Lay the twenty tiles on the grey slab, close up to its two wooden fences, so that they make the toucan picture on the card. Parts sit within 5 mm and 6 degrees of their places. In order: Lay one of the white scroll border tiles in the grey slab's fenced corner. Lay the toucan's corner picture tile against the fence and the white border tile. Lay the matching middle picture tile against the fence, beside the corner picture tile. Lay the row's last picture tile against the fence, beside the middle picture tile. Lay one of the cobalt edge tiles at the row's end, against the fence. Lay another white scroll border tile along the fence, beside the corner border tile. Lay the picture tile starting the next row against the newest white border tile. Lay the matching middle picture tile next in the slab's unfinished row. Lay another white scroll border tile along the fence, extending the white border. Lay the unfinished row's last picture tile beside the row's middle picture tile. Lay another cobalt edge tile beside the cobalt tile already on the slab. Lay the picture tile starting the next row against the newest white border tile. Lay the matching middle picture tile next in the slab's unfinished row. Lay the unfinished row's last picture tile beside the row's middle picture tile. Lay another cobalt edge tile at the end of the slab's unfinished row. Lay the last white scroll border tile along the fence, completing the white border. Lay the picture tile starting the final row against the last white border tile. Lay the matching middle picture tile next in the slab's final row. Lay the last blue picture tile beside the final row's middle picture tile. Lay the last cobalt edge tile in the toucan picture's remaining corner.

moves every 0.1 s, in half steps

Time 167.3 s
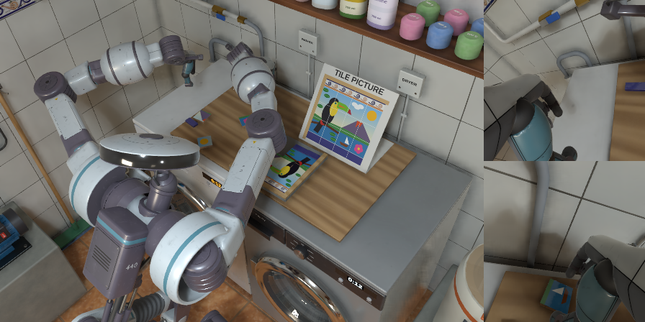C547 R495817658491598519588499548043t521515648i521601650m509554592e497762521 L424794642500600502495502400037t523482642i523402644m509446593e311757583

R502532512500498502500
R499530508
R498528502
R500522498
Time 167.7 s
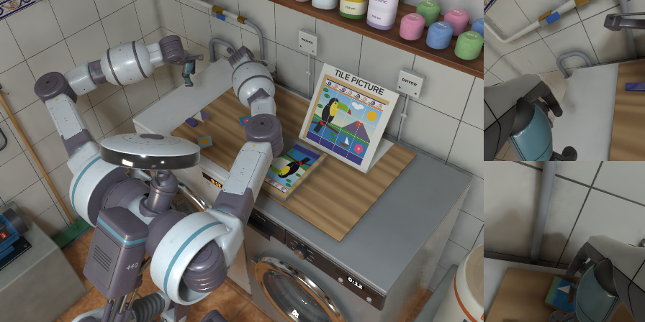C547 R495823660490598519587500549043t521515648i521601650m509554592e495768522 L424794642500600502495502400037t523482642i523402644m509446593e311757583

hold
R502504500
R500504502
hold
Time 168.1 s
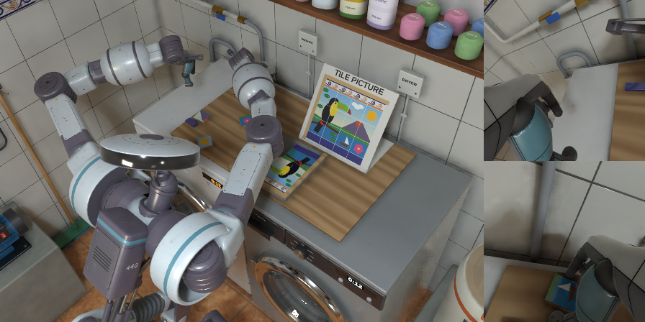C547 R495824660489598519587500549043t522515648i521601650m509554592e495768522 L424794642500600502495502400037t523482642i523402644m509446593e311757583

hold
R500516502t501503494i501497494
R498530502t502505491i502495492
R501538504t502506491i502496492
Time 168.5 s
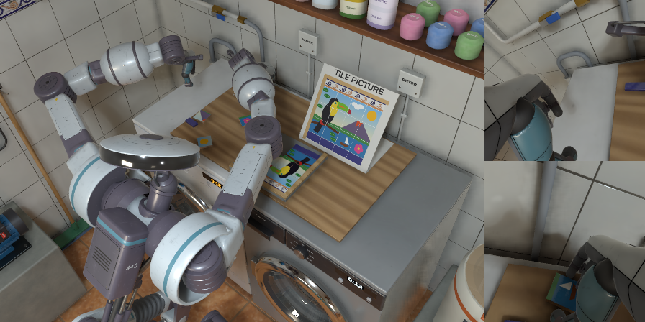C547 R494825660489598519587500549040t522516645i522599646m509554592e495769522 L424793641500600502495502400037t523482642i523402644m509446593e311757583

R503536506t501506492i502496492
R505534507t500506493i501495493
R503534506t500505496i501494496
R505528505t499502502i500497501
